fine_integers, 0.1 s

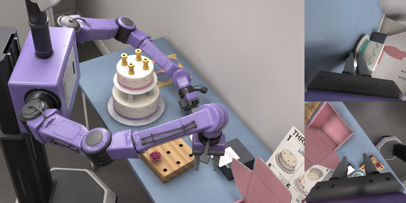R 620 -375 305, 0 0 -100, -100 -3 0, 46. L 621 81 21, 38 -77 -51, 23 -46 86, 14. Base. Camera 506 -1329 1474, -4 72 -69, 100 6 1
61993,-37463,30539,-22492,21924,-22,4586,62067,8051,2109,20664,4894,2751,1387,0,0,0

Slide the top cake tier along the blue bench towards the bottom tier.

62041,-37490,30506,-22494,21924,-16,4586,62147,7972,2090,20660,4890,2730,1194,5,0,-6
